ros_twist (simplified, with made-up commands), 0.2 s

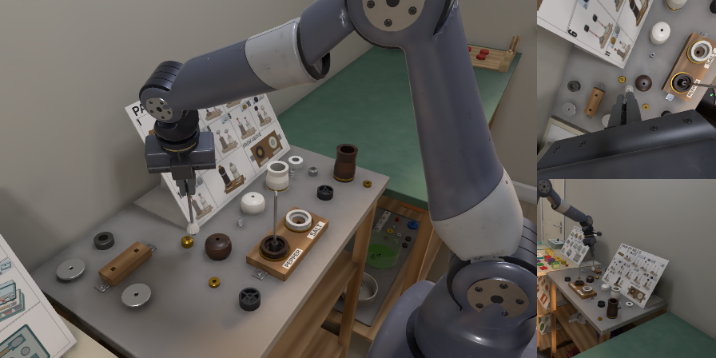R 567 41 178, 18 -21 -96, -75 -66 0, 5. Base. Camera 95 489 648, 45 -68 -58, -83 -55 1

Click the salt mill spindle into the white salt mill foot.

twist: {linear: {x: -0.138, y: -0.186, z: -0.002}, angular: {x: 0.01, y: -0.03, z: -0.94}}
gripper: {position: 0.000}
cmd_vel: {linear: {x: 0.000, y: 0.000}, angular: {z: 0.00}}
